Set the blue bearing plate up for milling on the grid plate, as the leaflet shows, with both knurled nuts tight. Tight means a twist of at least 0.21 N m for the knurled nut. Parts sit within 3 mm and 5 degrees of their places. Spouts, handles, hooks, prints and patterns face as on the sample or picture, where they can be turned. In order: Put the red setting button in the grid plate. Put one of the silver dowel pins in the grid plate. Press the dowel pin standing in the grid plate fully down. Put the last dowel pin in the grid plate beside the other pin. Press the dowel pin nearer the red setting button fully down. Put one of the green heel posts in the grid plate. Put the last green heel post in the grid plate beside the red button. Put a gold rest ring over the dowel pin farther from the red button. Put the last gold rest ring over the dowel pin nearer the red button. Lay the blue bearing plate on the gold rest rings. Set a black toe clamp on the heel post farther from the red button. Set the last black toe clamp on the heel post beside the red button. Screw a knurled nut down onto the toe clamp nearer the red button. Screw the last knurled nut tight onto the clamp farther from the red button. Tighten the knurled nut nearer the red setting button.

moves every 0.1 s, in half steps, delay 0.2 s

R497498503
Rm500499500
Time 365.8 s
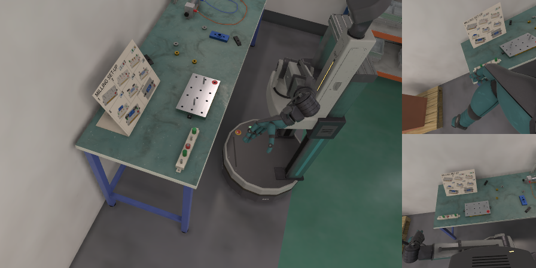C556 R572752410462557427436541565093t515490622i521603619m504605623r487605619l472601598e616727451

Ri498500500m500485501r500493502l500498501
Ri496500500m500461494r500464501l501481507
Ri495500500m501442477r501442485l504457503
Rm502449466r503439464l509440482
Rm502470470r504461462l509452467
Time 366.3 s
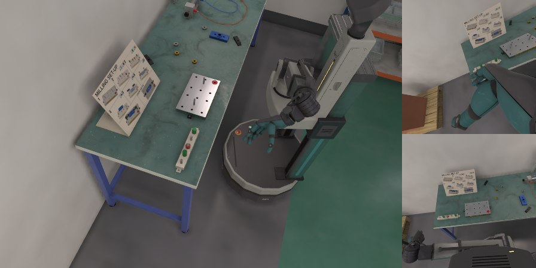C556 R572752410462557427436541565086t515490622i518603619m504578622r487583623l472590603e616727451

Rr503484472l507474470
Rm501497493l503492483
R497500503m500499498l502498495
R485510516501504502500t500504500i499497501r500499497l501500498
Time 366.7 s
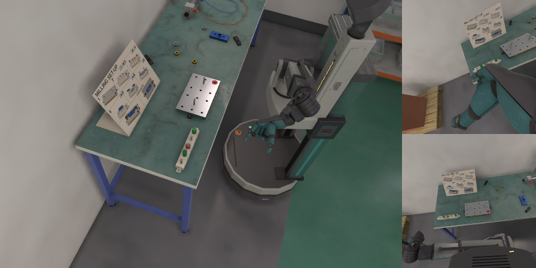C556 R572752410462557427436541565065t515490622i516603619m506537588r491532582l481533574e616727451

R464524538505512503500t500508500i499494502
R447538558508518504500t500510500i499491503
R436552570510522505500t500511500i500490503r500500499
R433562575512524505500t500511500i500490502
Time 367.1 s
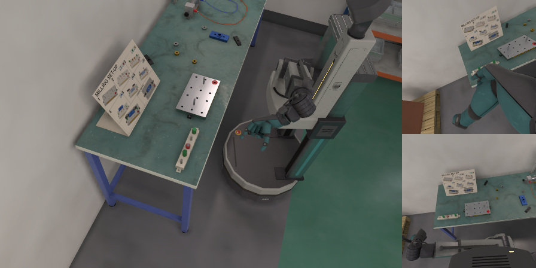C556 R567756416457558431439538570057t515496622i515599620m506536587r491531579l482533571e614730453

R436564576514524504500t500511500i500489502
R436568573514524504500t500510500i500489501
R437572571514524504500t500507500i500490501
R439576570514524504500t500506500i500490500
